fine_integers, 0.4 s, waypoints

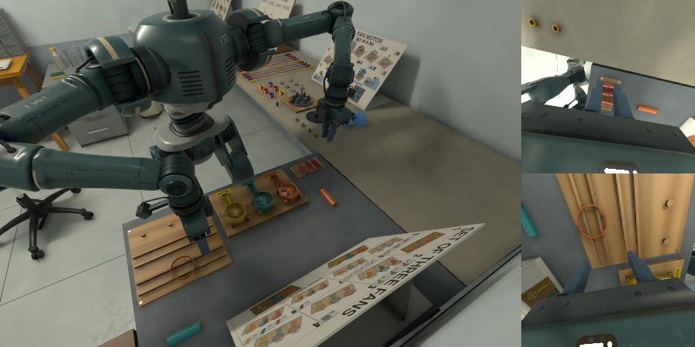R 385 -253 71, 0 1 -100, -97 25 0, 68. L 361 284 92, 0 -1 -100, 97 -25 0, 19. Base. Camera 730 -356 592, -54 48 -69, 67 74 -2
38526,-25269,7064,-19190,24794,73,6770,36065,28364,9170,24837,19150,-147,1885,0,0,0

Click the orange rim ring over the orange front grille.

38607,-31394,4740,-19201,24834,31,6770,36066,28366,9139,24843,19156,-139,1885,-5,0,-1
